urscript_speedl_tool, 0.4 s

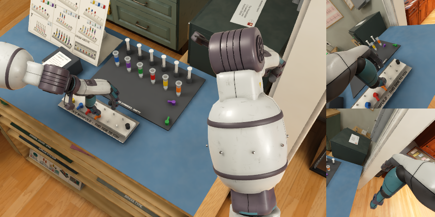R 201 697 546, 0 100 0, 76 0 65, 119, tips 21 -14 152, 30 130 154, 6 130 155. L -233 1090 766, 8 100 -2, -84 6 -53, 38, tips 21 -29 153, 33 -87 155, 9 -87 154. Base. Camera 1189, -1 82 57, 100 2 0

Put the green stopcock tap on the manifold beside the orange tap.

speedl(in_tool([0.000, 0.000, 0.000, 0.00, 0.00, 0.00]), a=5) # right
rq_move(0) # right
set_thumb([0.000, 0.000, 0.000]) # right
set_index([0.000, 0.000, 0.000]) # right
set_middle([0.000, 0.000, 0.000]) # right
speedl(in_tool([0.034, -0.060, -0.009, -0.03, 0.00, 0.68]), a=5) # left
rq_move(173) # left
set_thumb([0.000, 0.000, 0.000]) # left
set_index([0.000, 0.000, 0.000]) # left
set_middle([0.000, 0.000, 0.000]) # left
set_base([0.000, 0.000, 0.000])
